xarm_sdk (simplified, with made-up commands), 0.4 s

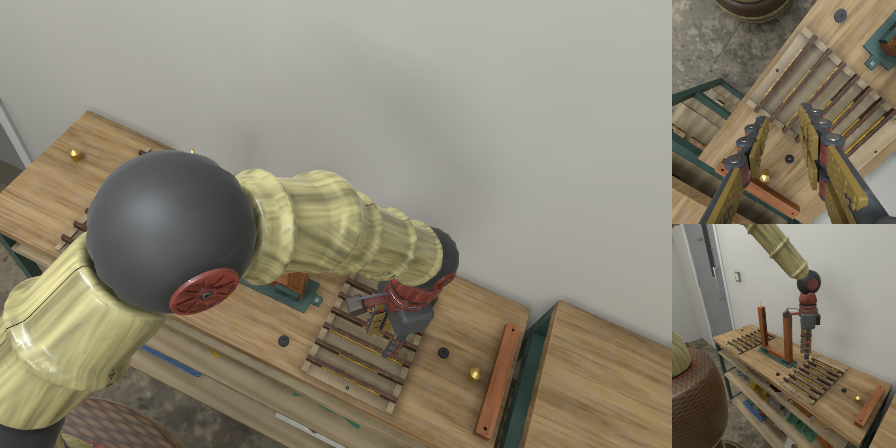R 475 -297 222, -1 1 -100, 74 67 0, 34. Base. Camera 72 -278 1103, 54 15 -83, 42 -90 12
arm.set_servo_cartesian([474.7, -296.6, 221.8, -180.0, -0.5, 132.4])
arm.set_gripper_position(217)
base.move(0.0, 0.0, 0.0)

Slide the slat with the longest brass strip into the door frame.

arm.set_servo_cartesian([499.1, -297.9, 160.5, -180.3, -0.4, 115.6])
arm.set_gripper_position(173)
base.move(0.0, -0.1, 0.0)
